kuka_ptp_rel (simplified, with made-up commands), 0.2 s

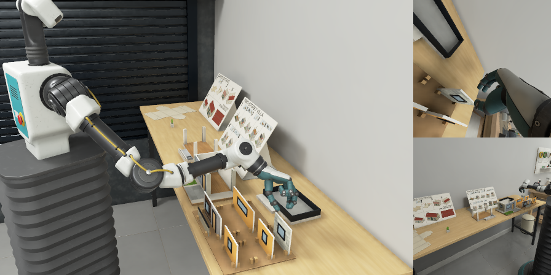R joints 21 42 70 -1 -62 10, 465 -678 149, -20 -52 -83, 90 -43 6, 26, tips 15 26 124, 24 67 125, 6 68 125, -10 40 66, -21 39 60. Torso joints 444. Base. Camera -354 -1246 788, 61 70 -38, 76 -65 0

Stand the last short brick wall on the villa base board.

PTP_REL {A1 -1.16, A2 1.37, A3 -0.41, A4 1.93, A5 1.29, A6 -2.45}
